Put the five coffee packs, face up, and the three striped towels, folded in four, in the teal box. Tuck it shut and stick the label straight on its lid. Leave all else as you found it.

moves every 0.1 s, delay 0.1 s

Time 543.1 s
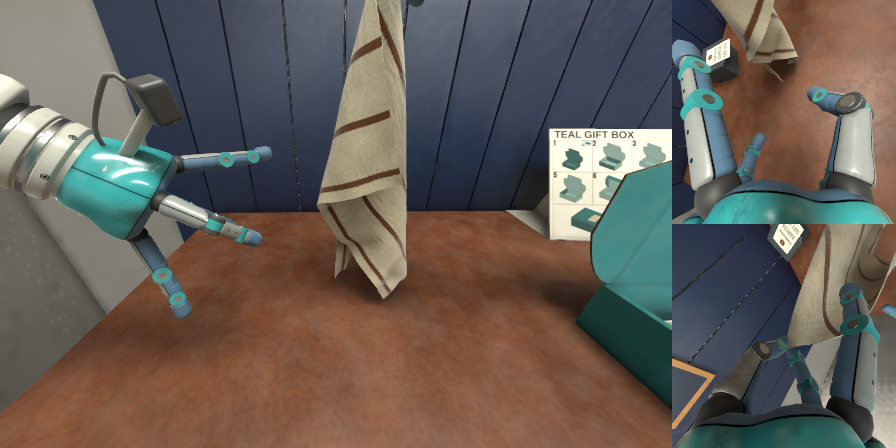C528 R515468329480570568404499473000t500500623i576500622m500508626r425500622e590463292 L473533304565565540565480427070t500542624i593500611m500458624r405500610e370480267 E500528

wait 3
R500498499500501501500e501496499 L500499499501501499500
R500498499500504502500e503492498 L499498500502501499500
R500499499499506504500e502492498 L498498501502502500500
R501499500499507505500 L498497501503503500500
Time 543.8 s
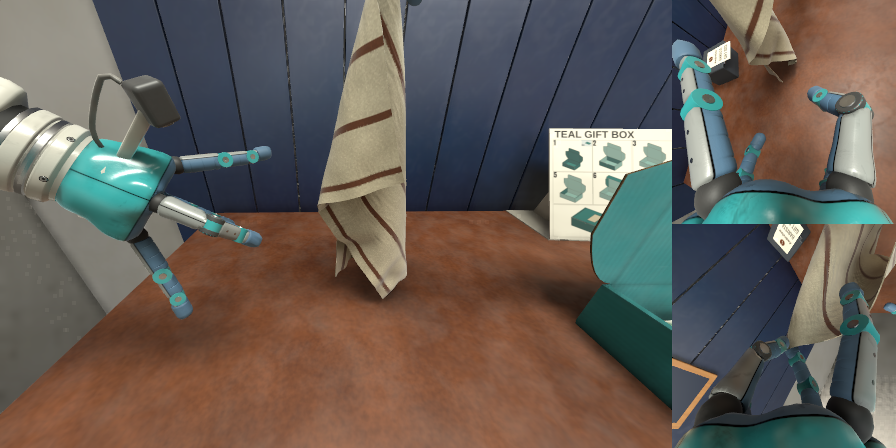C528 R515468329481570569403497476000t500500623i576500622m500508626r425500622e591460291 L473533304566564540564481425070t500542624i593500611m500458624r405500610e369479266 E500528

R501498500499509506500 L498497501504503500500
R500499500498510508500 L498498500504503500500
R500499500498510508500e501495499 L498497501504503500500
R501499500499511507500e501490498 L498497501503503500500
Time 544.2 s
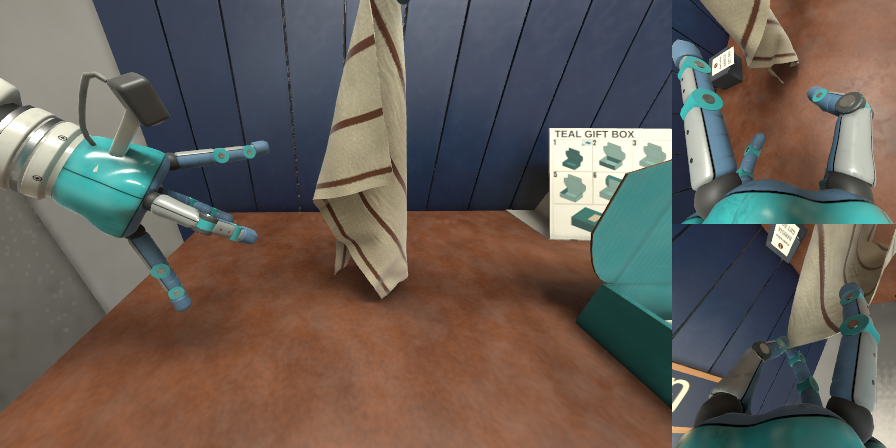C528 R515468330484570570401487490000t500500623i576500622m500508626r425500622e590459291 L472532304568561540560485421070t500542624i593500611m500458624r405500610e368479265 E500528

R501498500499511508500 L498497501503504500500
R500498500499510508500e498498500 L497497501504504500500
R500499500499510507500e498493499 L498497502504503499500
R500499499499511508500e500490498 L498497501503503499500
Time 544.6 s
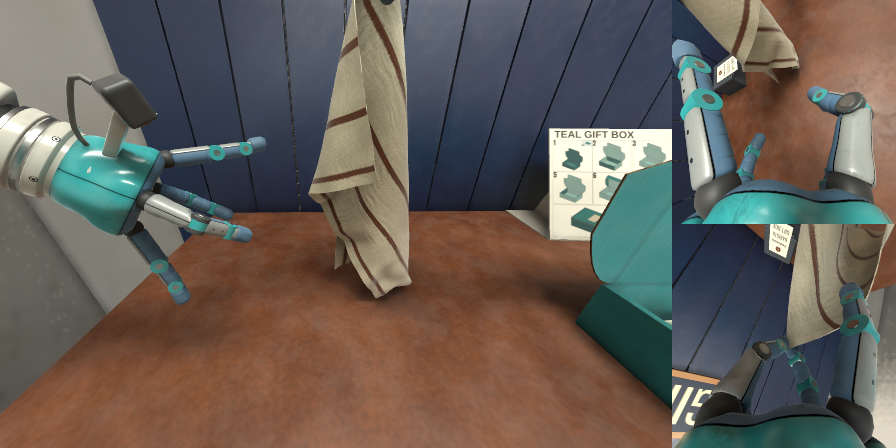C528 R515468330487569571403475507000t500500623i576500622m500508626r425500622e589457291 L471531305570559540556489418070t500542624i593500611m500458624r405500610e367477264 E500528

R500499499499511508500 L498497501503503500500
R501498500499510507500 L498497501504503500500
R501499500499510508500e499495499 L498496501503503499500
R500499500499510508500e501490497 L497496501503503499500
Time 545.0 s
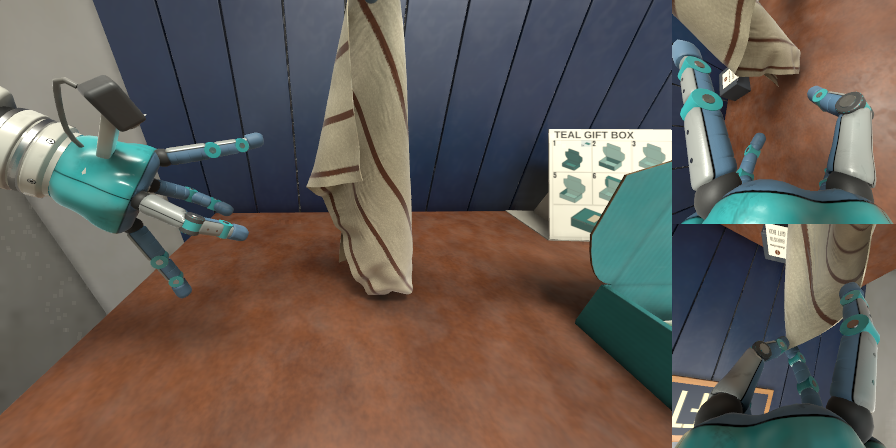C528 R516468331491569572409465523000t500500623i576500622m500508626r425500622e589455291 L470531306572557539552493415070t500542624i593500611m500458624r405500610e366476263 E500528

R500498500499510508500 L498496501503503500500
R500498500499510508500 L498497501503503500500
R501499500499511508500e498494499 L498497502503502499500
R501499500499511508500e500489497 L498497502503502499500
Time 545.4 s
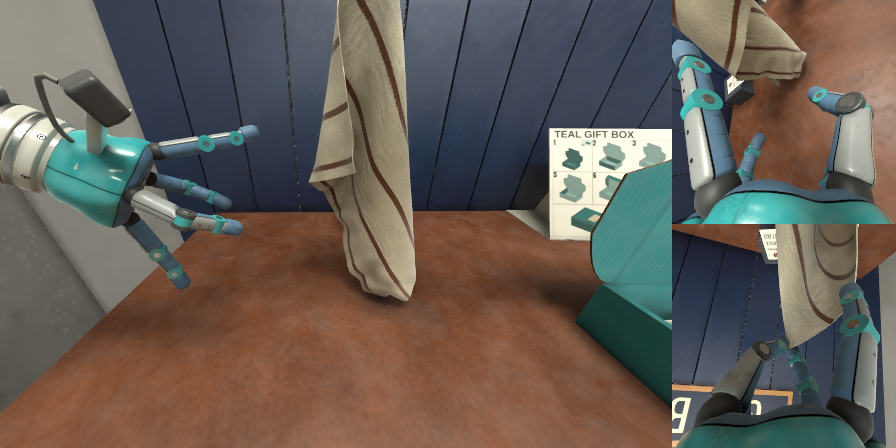C528 R516468331494569572419455537000t500500623i576500622m500508626r425500622e588452290 L469529307575554539548497412070t500542624i593500611m500458624r405500610e366474262 E500528

R500498500499510508500 L498496501503502499500
R500499500499510508500 L498496501502502499500
R500499500499510508500 L498497502502501498500
R501499500499510508500e498495499 L497497502502501498500
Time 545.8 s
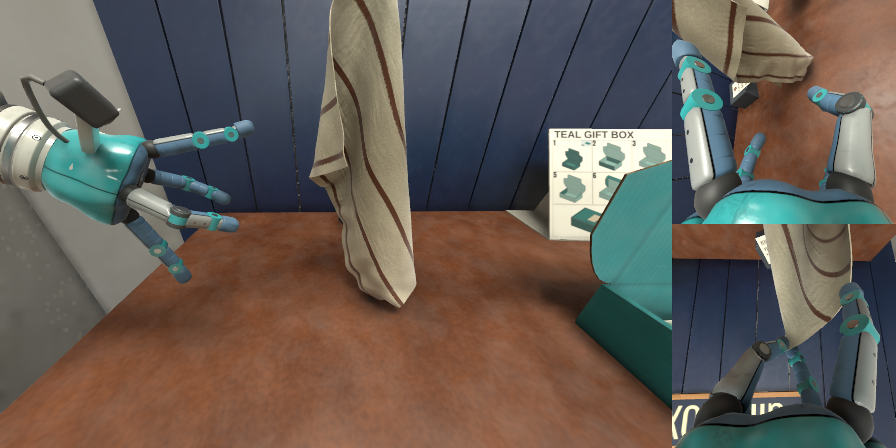C528 R516468332497570572432446550000t500500623i576500622m500508626r425500622e587451290 L468528308577551538545499411070t500542624i593500611m500458624r405500610e365474261 E500528

R501499500499510508500e500490497 L497496501502501499500
R501498500499510508500 L498495501502501499500
R501499500500510508500 L498496501502501498500
R500500501500511507500e497495499 L498497502502501498500
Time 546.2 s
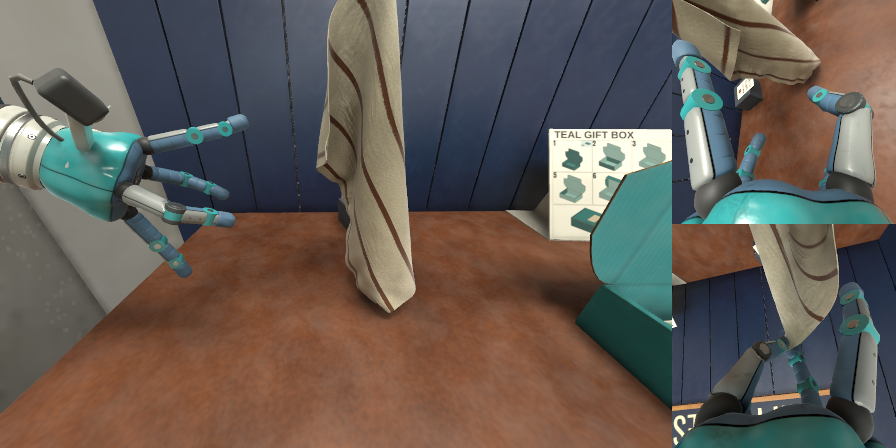C528 R516468332500571571448440560000t500500623i576500622m500508626r425500622e586449290 L467527309578548539544501410070t500542624i593500611m500458624r405500610e364473260 E500528

R500499500500511507500e498487496 L498497501502501498500e498504497
R500497499500510508500 L498496501502501498500e499504497
R501498500500510508500 L498496501501501498500e499500498
R501499501500510508500 L499496501501501498500e499499499
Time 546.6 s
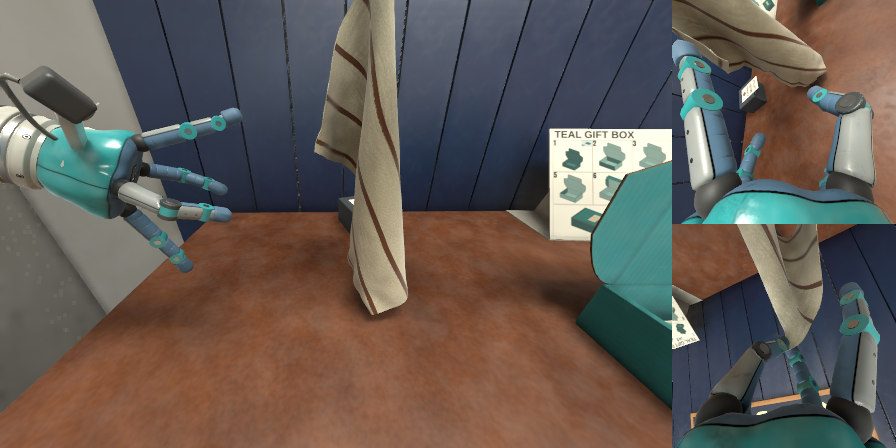C528 R517468332503571571465435567000t500500623i576500622m500508626r425500622e585446289 L466526310580545539543502410070t500542624i593500611m500458624r405500610e364474259 E500528

R500499501501510508500e498496499 L498496502501501498500e499499499
R500499499501511508500e498490497 L498496501501501498500
R500498499501511508500 L498496501501501498500
R501499500501510507500 L498497501501501498500
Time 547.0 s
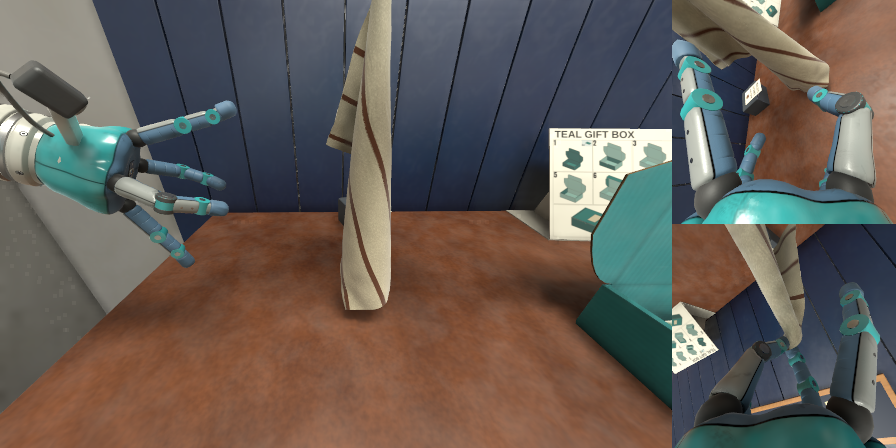C528 R517469333506571571485431571000t500500623i576500622m500508626r425500622e584444289 L466525311582542538541501409070t500542624i593500611m500458624r405500610e363473258 E500528

R501499501501510507500 L499496502501501498500
R500499500501511508500e497494498 L499496501
R500499499501511508500e498489496 L498496501501501498500
R500498499501510507500 L498496501
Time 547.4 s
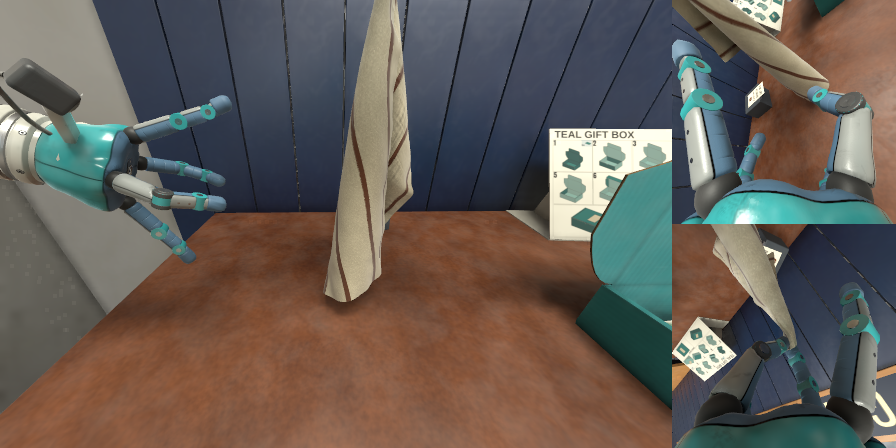C528 R517469333510570570505429570000t500500623i576500622m500509626r425500622e583442288 L465524312584539537540501408070t500542624i593500611m500458624r405500610e363472258 E500528

R500499500501510507500 L499497501500501498500
R500499501502511508500e497495498 L499497501500501498500
R501499500502511508500e497490496 L499496501500501498500
R501498499501510507500 L498496501500501498500
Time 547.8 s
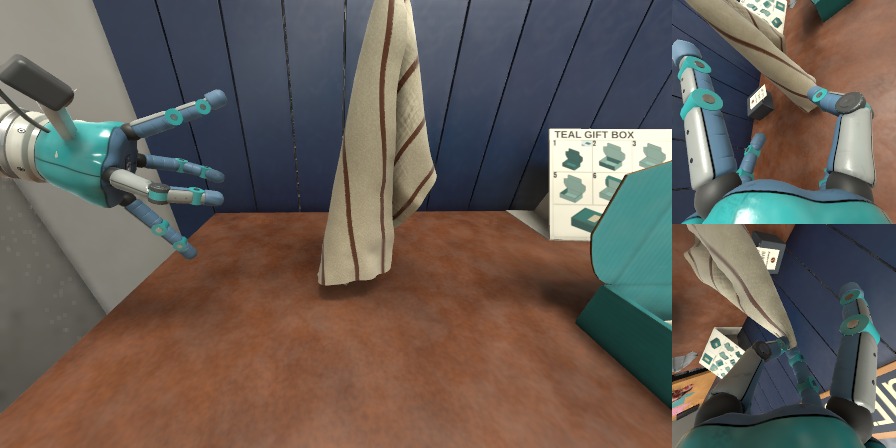C528 R517469334513570570524429566000t500500623i576500622m500509626r425500622e581440287 L464523312586537536539500408070t500542624i593500611m500458624r405500610e364470258 E500528

R500498499501509506500 L499496501
R500499500501508506500 L500497501501501499500
R500499500501506504500
R500499499501504503500 L500498499500501499500
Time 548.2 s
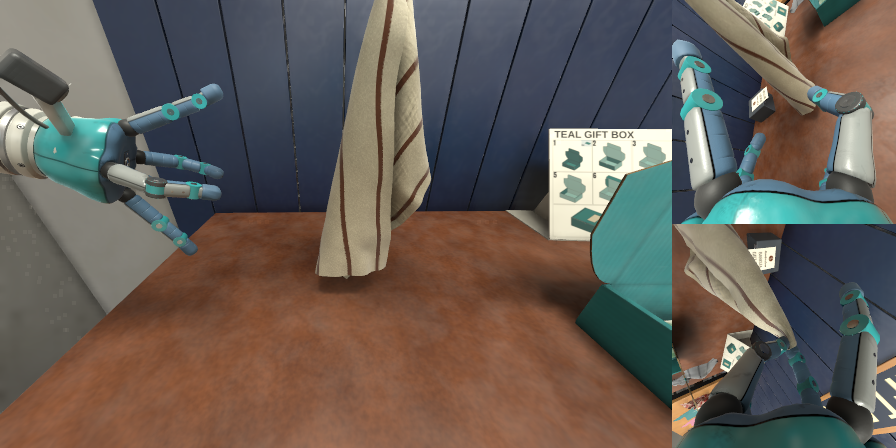C528 R517469334516570569539431561000t500500623i576500622m500509626r425500622e580440288 L464522313587535535537500407070t500542624i593500611m500458624r405500610e364469259 E500528

L500498499
hold
hold
hold
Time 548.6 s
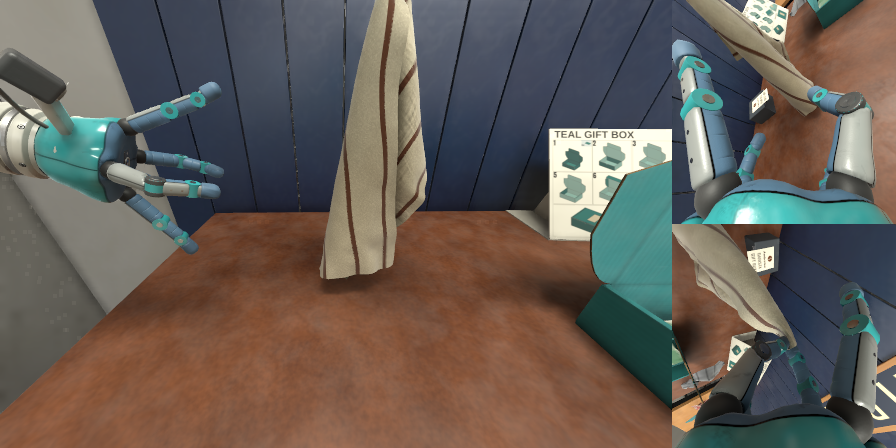C528 R517469334517570569542431560000t500500623i576500622m500509626r425500622e580440288 L464522313588534534537500407070t500542624i593500611m500458624r405500610e364469259 E500528

hold
hold
hold
hold
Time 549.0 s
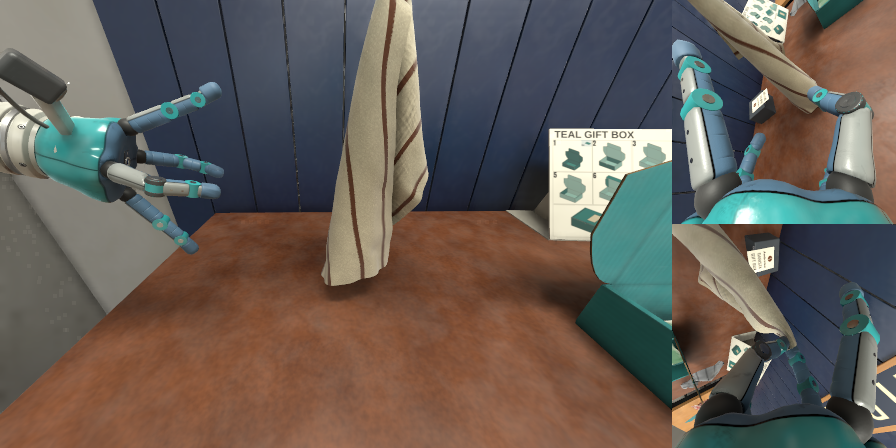C528 R517469334517570569542431560000t500500623i576500622m500509626r425500622e580440288 L464522313588534534537500407070t500542624i593500611m500458624r405500610e364469259 E500528

hold
hold
hold
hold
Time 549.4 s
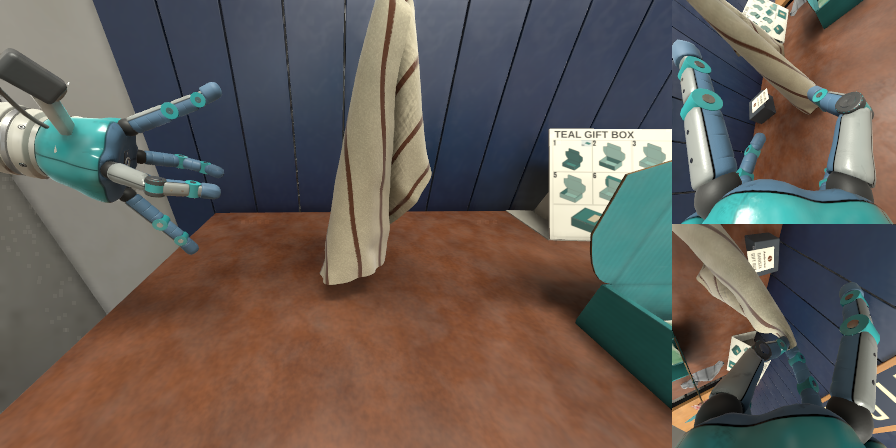C528 R517469334517570569542431560000t500500623i576500622m500509626r425500622e580440288 L464522313588534534537500407070t500542624i593500611m500458624r405500610e364469259 E500528

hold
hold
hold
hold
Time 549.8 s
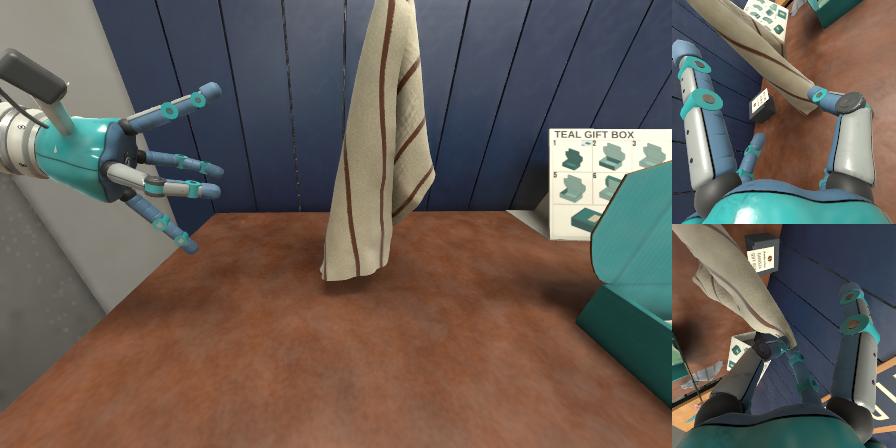C528 R517469334517570569542431560000t500500623i576500622m500509626r425500622e580440288 L464522313588534534537500407070t500542624i593500611m500458624r405500610e364469259 E500528

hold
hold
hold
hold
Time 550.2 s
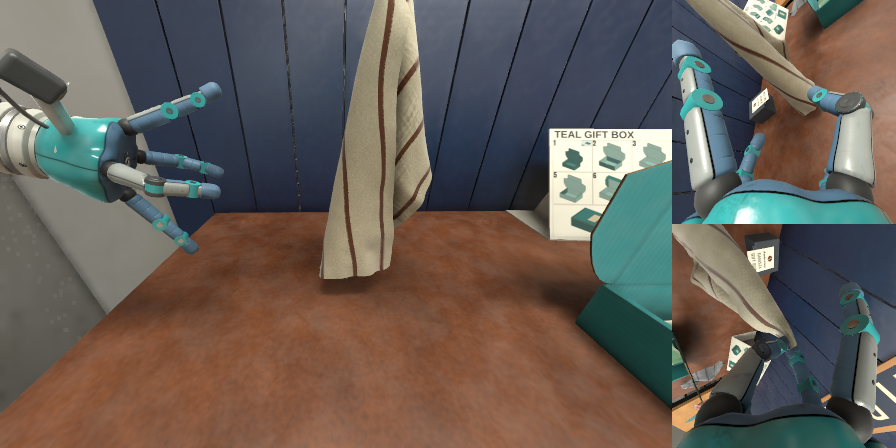C528 R517469334517570569542431560000t500500623i576500622m500509626r425500622e580440288 L464522313588534534537500407070t500542624i593500611m500458624r405500610e364469259 E500528

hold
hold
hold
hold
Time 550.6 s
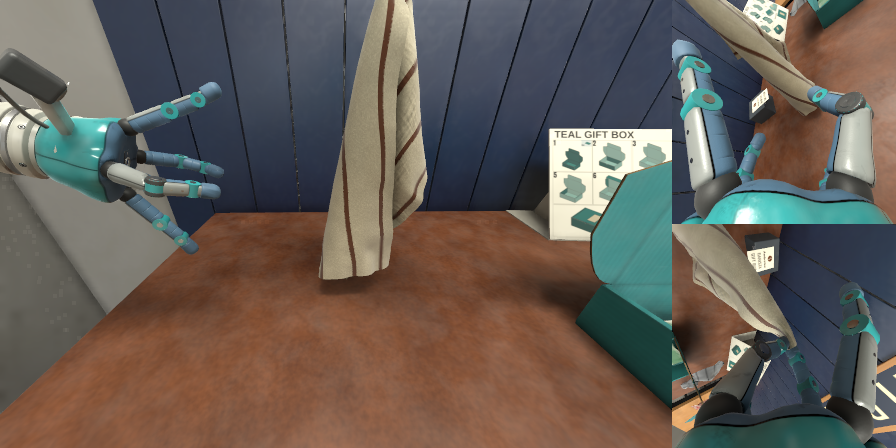C528 R517469334517570569542431560000t500500623i576500622m500509626r425500622e580440288 L464522313588534534537500407070t500542624i593500611m500458624r405500610e364469259 E500528

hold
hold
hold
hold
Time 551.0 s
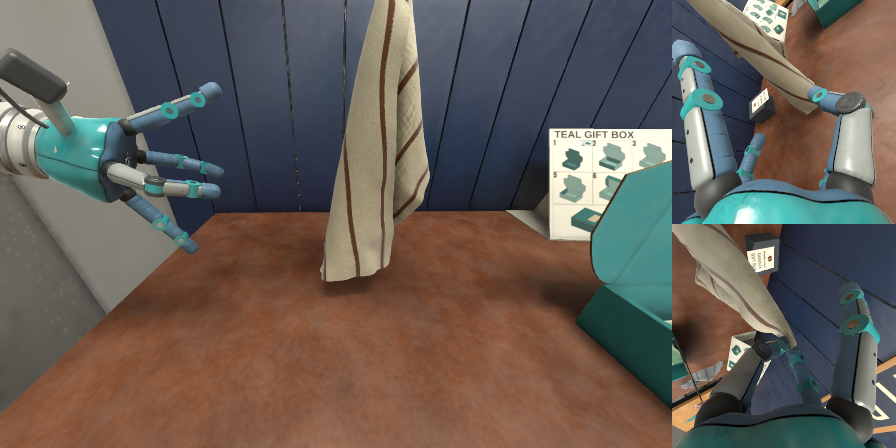C528 R517469334517570569542431560000t500500623i576500622m500509626r425500622e580440288 L464522313588534534537500407070t500542624i593500611m500458624r405500610e364469259 E500528

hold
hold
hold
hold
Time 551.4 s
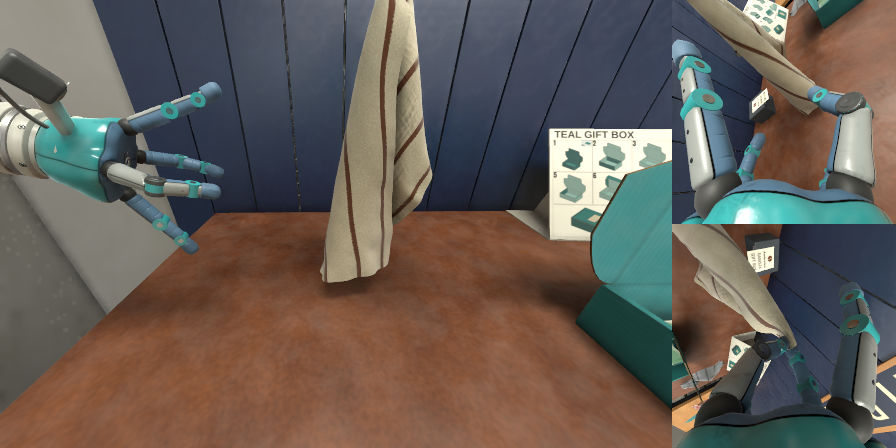C528 R517469334517570569542431560000t500500623i576500622m500509626r425500622e580440288 L464522313588534534537500407070t500542624i593500611m500458624r405500610e364469259 E500528

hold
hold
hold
R501498498500499500500 L500498500
R501499497500497500500
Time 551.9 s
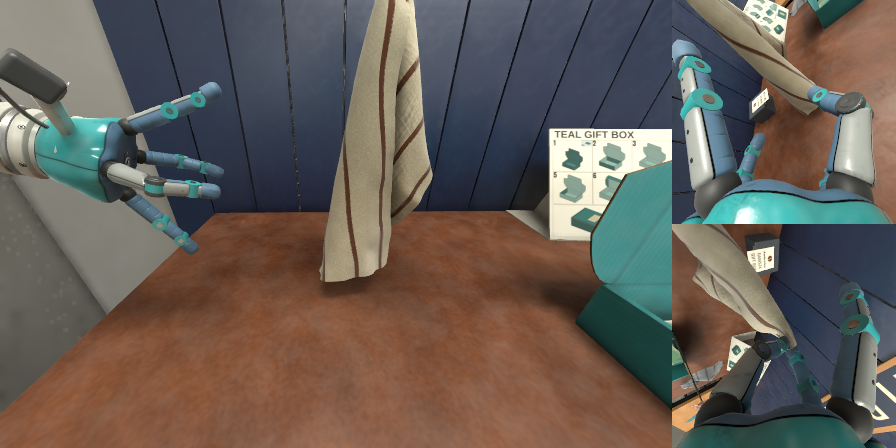C528 R517469334516570569541431560000t500500623i576500622m500509626r425500622e580440288 L464522313588534534537500407070t500542624i593500611m500458624r405500610e364469259 E500528

R501499496500495500500 L501497501500501500500
R501499495500493500500 L501497502
R501499495500492500500 L501497502500502500500
R502499494500491500500 L502497502
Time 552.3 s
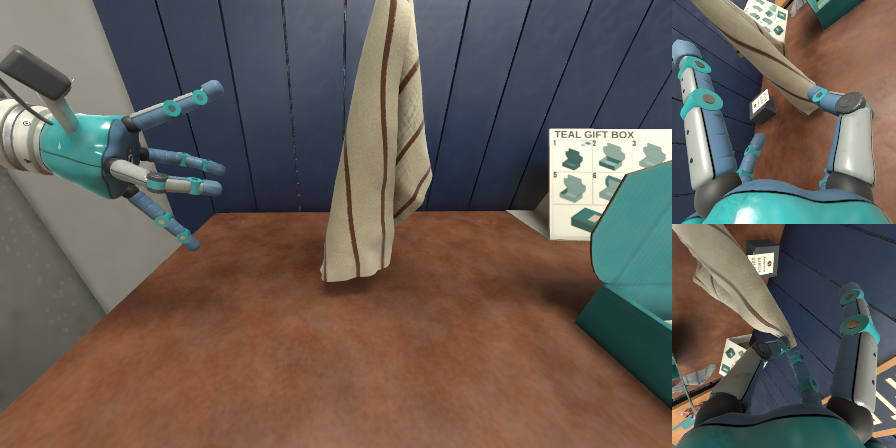C528 R518469333509570571535431564000t500500623i576500622m500509626r425500622e584441287 L464521314588534533535499406070t500542624i593500611m500458624r405500610e365467261 E500528

R502498493500491500500 L502496502501502500500
R502498493500491500500 L501496502
R501499494500490500500e513500496 L501496503500501499500
R501499494500490500500 L502497503500502499500
